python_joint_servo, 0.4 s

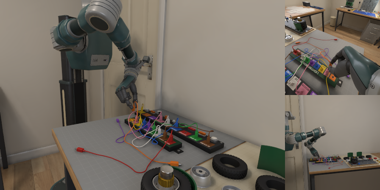R joints 103 17 -125 126 -101 104 40, 411 -111 89, 49 -11 -87, -21 -98 0, 0, tips 15 37 124, 16 58 125, 7 45 64, -10 43 57, -22 41 52. Torso joints 641. Base. Camera 810 -708 293, -50 84 -21, 86 52 3
arm.servo_j([1.805, 0.289, -2.177, 2.194, -1.756, 1.815, 0.703])
arm.gripper.move(0.000)
arm.move_thumb(0.015, 0.037, 0.124)
arm.move_index(0.016, 0.058, 0.125)
arm.move_middle(0.007, 0.045, 0.064)
arm.move_ring(-0.010, 0.043, 0.057)
arm.move_little(-0.022, 0.041, 0.052)
torso.move(0.641)
base.move(0.000, 0.000, 0.000)

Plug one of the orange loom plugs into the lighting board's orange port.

arm.servo_j([1.772, 0.219, -2.250, 2.243, -1.906, 1.847, 0.843])
arm.move_thumb(0.015, 0.043, 0.122)
arm.move_index(0.017, 0.051, 0.123)
arm.move_little(-0.021, 0.042, 0.052)
